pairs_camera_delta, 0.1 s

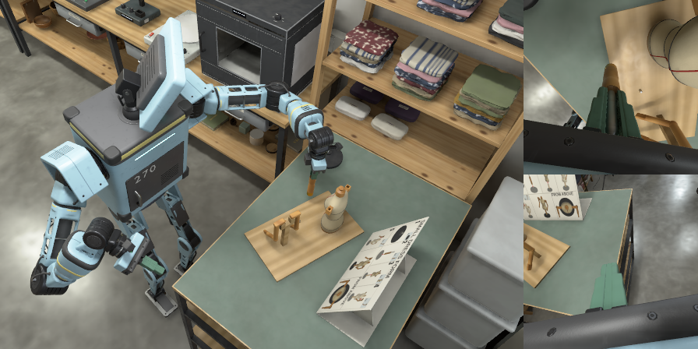R -307 287 1336, 76 57 32, -31 74 -60, 0. L 201 0 1735, -3 62 78, 13 78 -62, 11. Base. Camera 1534, 3 -63 -78

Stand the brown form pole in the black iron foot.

R: position x=+0 y=+0 z=+0 grip=+1 | L: position x=+14 y=-26 z=+20 rotation rx=+0.3 ry=-6.0 rz=-7.4 grip=-11 | base forward=+0 left=+0 turn_left=+0.0
